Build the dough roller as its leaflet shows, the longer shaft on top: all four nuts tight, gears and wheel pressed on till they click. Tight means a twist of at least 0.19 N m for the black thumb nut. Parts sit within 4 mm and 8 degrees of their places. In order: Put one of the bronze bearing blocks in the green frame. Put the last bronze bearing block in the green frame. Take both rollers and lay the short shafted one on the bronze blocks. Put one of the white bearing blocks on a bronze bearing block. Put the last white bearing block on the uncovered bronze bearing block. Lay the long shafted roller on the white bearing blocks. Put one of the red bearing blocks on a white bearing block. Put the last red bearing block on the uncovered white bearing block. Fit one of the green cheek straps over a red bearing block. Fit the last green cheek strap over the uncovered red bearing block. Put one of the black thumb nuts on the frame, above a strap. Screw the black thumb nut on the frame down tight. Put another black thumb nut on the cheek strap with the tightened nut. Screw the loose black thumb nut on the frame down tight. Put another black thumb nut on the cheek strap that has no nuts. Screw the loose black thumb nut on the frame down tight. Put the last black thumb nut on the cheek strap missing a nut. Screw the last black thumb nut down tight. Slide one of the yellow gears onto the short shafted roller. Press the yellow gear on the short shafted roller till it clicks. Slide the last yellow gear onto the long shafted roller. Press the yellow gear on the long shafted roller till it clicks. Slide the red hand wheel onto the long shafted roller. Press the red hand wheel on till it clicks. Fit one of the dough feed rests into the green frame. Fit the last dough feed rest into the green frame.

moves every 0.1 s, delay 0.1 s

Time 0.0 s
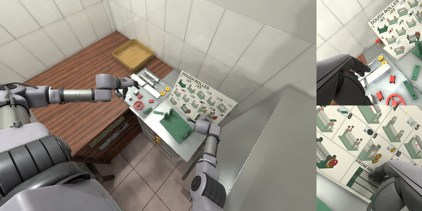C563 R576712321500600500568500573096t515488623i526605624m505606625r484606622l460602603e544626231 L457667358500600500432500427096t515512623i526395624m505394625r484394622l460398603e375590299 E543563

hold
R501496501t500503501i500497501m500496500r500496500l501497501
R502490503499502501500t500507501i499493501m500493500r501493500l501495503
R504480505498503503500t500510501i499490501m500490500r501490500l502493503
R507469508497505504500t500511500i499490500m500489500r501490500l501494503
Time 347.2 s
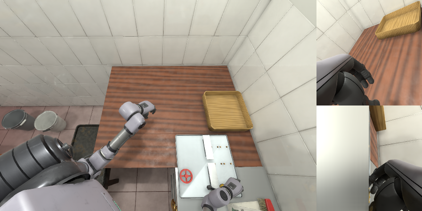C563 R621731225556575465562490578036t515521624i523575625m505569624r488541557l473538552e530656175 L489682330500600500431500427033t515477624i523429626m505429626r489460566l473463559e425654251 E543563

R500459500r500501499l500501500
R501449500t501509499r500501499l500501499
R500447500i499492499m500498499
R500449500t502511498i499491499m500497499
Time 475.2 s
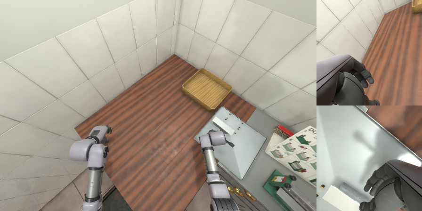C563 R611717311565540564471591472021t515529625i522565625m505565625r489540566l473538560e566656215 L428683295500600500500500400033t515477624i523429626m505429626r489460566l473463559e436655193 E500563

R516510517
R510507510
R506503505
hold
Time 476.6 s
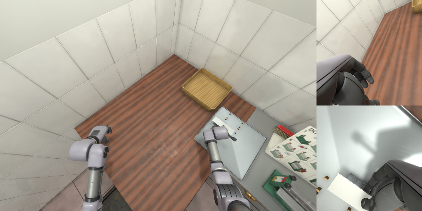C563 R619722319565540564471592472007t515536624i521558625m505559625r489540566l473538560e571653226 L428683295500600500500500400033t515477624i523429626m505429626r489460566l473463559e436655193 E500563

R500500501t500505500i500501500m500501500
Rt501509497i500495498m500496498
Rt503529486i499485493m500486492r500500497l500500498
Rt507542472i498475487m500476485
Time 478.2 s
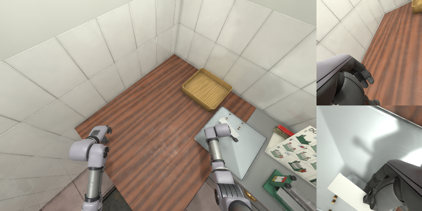C563 R624715313581540542464591481000t515543623i521556625m505556625r488541557l473539553e572653227 L428683295500600500500500400033t515477624i523429626m505429626r489460566l473463559e436655193 E500563

R523486480500534499500r500501499l500501499
R523486481500535499500
R522486481500534500500
R519486479500534500500
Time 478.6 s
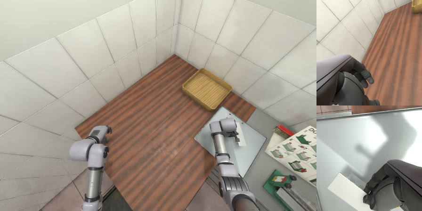C563 R635709303592539498461592501000t515543623i521556625m505556625r488543556l472540551e577650234 L428683295500600500500500400033t515477624i523429626m505429626r489460566l473463559e436655193 E500563

R515486478500534500500
R511487477499533499500
R510486477499534499500
R510486475500535500500
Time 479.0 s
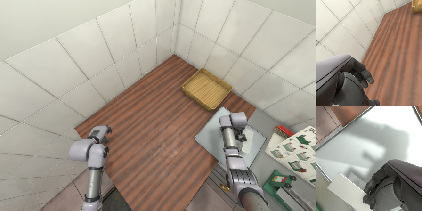C563 R641703291579539454466592520000t515543623i521556625m505556625r488543556l472540551e584645241 L428683295500600500500500400033t515477624i523429626m505429626r489460566l473463559e436655193 E500563

R511486476500533500500
R511487474500534500500
R508487474500534500500
R505486472499533500500
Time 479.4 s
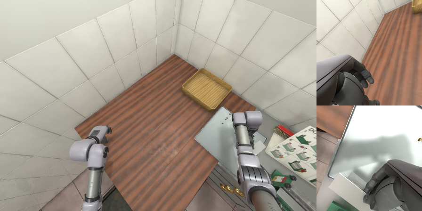C563 R644698279546539420480592534000t515544623i521556625m505556625r488543556l472540551e594640242 L428683295500600500500500400033t515477624i523429626m505429626r489460566l473463559e436655193 E500563

R500486470499533500500
R497487469500534500500
R497489471500530500500t509541471i498471484m500474482
R497491477499523500500
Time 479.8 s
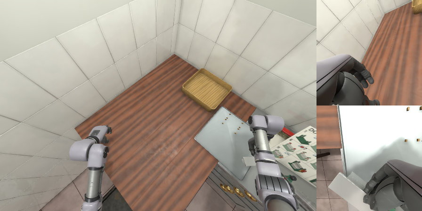C563 R642692266501539408499592539000t515544623i521556625m505556625r488543556l472540551e607636232 L428683295500600500500500400033t515477624i523429626m505429626r489460566l473463559e436655193 E500563

R497492482499519500500
R497493483500517500500
R498494483500517500500
R498494484500516500500
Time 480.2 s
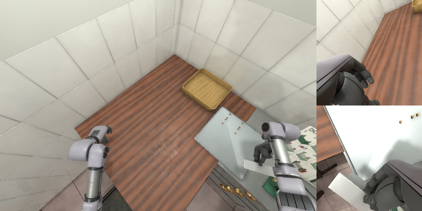C563 R640688257473538411511593536000t515544623i521556625m505556625r488543556l472540551e617630220 L428683295500600500500500400033t515477624i523429626m505429626r489460566l473463559e436655193 E500563

R498494485500515501500
R498495485500515501500
R498495486500514500500
R497495486501513500500
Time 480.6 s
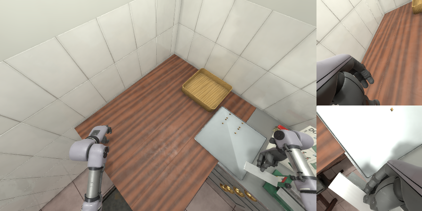C563 R638686251453537420519593532000t515544623i521556625m505556625r488543556l472540551e627621209 L428683295500600500500500400033t515477624i523429626m505429626r489460566l473463559e436655193 E500563

R498496490501510500500
R499498496t510541472
hold
R500500500
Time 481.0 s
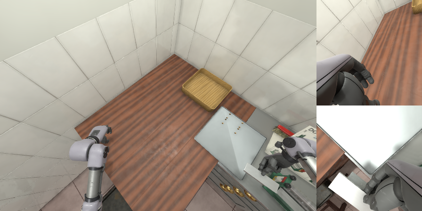C563 R637684247443538427524593530000t515544623i521556625m505556625r488543556l472540551e633611203 L428683295500600500500500400033t515477624i523429626m505429626r489460566l473463559e436655193 E500563

hold
hold
B500499499
B502494496
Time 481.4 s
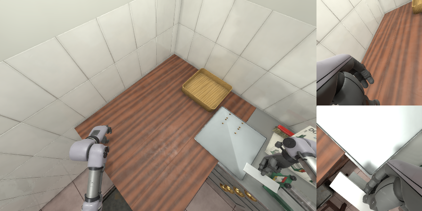C563 R637684247443538427523592530000t516544623i521556625m505555625r488543556l472540551e633611203 L428683295500600500500500400033t515477624i523429626m505429626r489460566l473463559e436655193 E500563

B506484491
B511472485
R503498501499500500500 B516461478
B519453473
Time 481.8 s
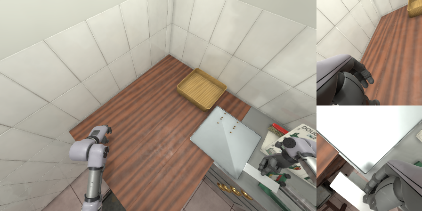C563 R637684245443538427524593530000t516544623i521556625m505555625r488543556l472540551e631611202 L428683294500600500499500400033t515477624i523429626m505429626r489460566l473463559e433655191 E500563

B521446469
B522442467
B523441467
Ri498470483 B523441467
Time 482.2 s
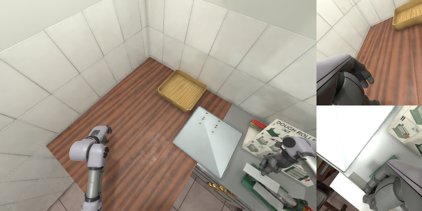C563 R638685242443537427524593529000t516544623i521556625m505555625r488543556l472540551e631612199 L430683291500600500499500400033t515477624i523429626m505429626r489460566l473463559e434655187 E500563

B522443468
B520448470
B517455474
B514464479
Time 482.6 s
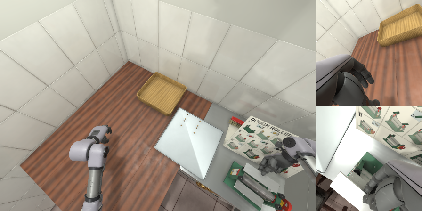C563 R635681242443537427523593529000t516544623i521556625m505555625r488543556l472540551e628608199 L427679291500600500499500400033t515477624i523429626m505429626r489460566l473463559e431651187 E500563

B510475486
B506486492
Rt509540473
hold
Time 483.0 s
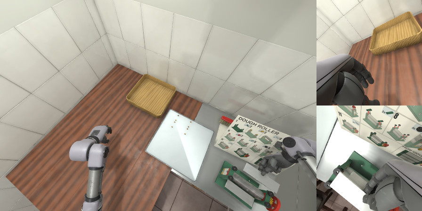C563 R640681242443537427523593529000t516544623i521556625m505555625r488543556l472540551e635608199 L431680289500600500500500400033t515477624i523429626m505429626r489460566l473463559e439652187 E500563

hold
hold
hold
R500506500500500501500
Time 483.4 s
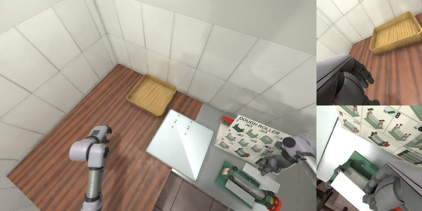C563 R640681242443537427523593529000t516543623i521556625m505554625r488543556l472540551e635608199 L431680289500600500500500400033t515477624i523429626m505429626r489460566l473463559e439652187 E500563

R501514499501499502500
R502526499502499503500
R504534498502498503500
R503538498502498504500
